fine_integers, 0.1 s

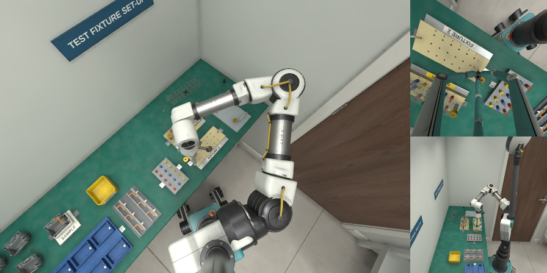R 387 -69 75, 0 -2 -100, -41 91 -2, 10, tips 0 -13 199, 10 5 198, -10 5 198. Base. Camera 153 -29 937, 33 -15 -93, -42 -91 0
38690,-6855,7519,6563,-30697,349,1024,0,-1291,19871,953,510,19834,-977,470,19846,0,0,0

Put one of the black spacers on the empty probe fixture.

38691,-6915,5081,6562,-30689,348,0,0,-307,19523,-80,-228,19401,48,-386,19398,-3,10,1
